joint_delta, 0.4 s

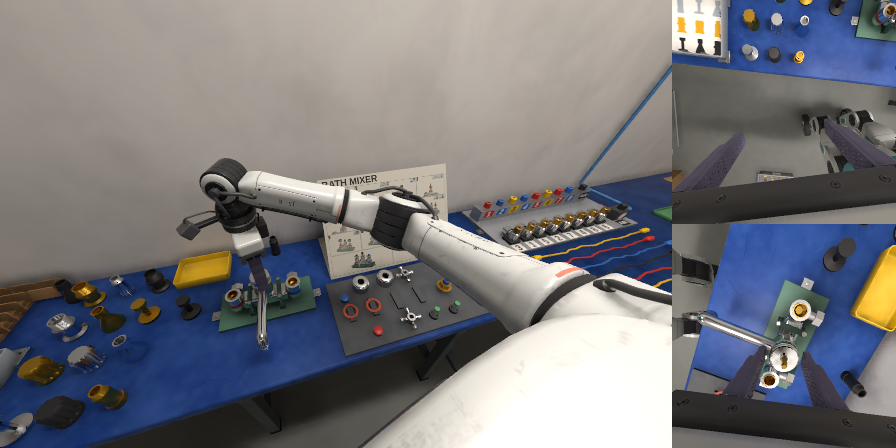R joints 72 11 -68 72 -113 102 145, 528 -48 131, 0 0 -100, 100 0 0, 57. L joints 110 81 -81 122 -71 112 -134, 320 360 312, 0 0 -100, 0 -100 0, 128. Torso joints 379. Base. Head -30 40. Camera 144 -42 577, 66 -38 -64, -50 -87 0

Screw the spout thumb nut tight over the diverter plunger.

R517506472500526484098500 L501500501499501501500500 E501500
